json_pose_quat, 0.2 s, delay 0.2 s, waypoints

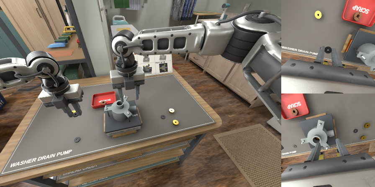R 442 -26 159, 0 0 -100, 8 -100 0, 50. L 434 196 120, 0 0 -100, 7 -100 0, 23. Base. Camera 122 -14 466, 73 -13 -67, -18 -98 0
{"right": {"position": [0.442, -0.026, 0.159], "rotation": [0.000, -0.999, -0.038, -0.001], "gripper": 0.050}, "left": {"position": [0.434, 0.196, 0.120], "rotation": [0.000, 0.999, 0.037, -0.001], "gripper": 0.023}, "base": [0.000, 0.000, 0.000]}

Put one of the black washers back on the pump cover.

{"right": {"position": [0.432, -0.119, 0.143], "rotation": [0.001, -0.999, -0.037, 0.000], "gripper": 0.034}, "left": {"position": [0.441, 0.110, 0.162], "rotation": [0.000, 0.999, 0.038, -0.001], "gripper": 0.018}, "base": [-0.001, 0.000, 0.000]}
